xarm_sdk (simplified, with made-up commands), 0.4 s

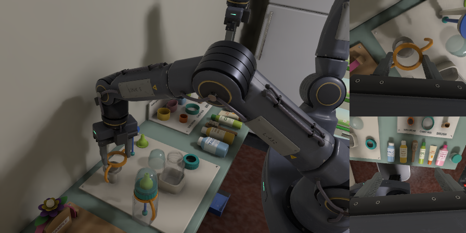R 377 -238 360, 0 0 -100, 0 -100 0, 110. L 604 133 101, 0 0 -100, -66 -75 0, 60. Camera 315 700 676, 19 -81 -56, -96 -28 9
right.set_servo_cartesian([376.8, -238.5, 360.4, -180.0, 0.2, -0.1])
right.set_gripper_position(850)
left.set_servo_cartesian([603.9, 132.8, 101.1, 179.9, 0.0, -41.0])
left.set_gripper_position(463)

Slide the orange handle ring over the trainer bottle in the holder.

right.set_servo_cartesian([376.2, -238.4, 360.6, -180.0, 0.0, 0.0])
left.set_servo_cartesian([539.3, 112.5, 158.3, 179.9, 0.0, -23.9])
left.set_gripper_position(395)
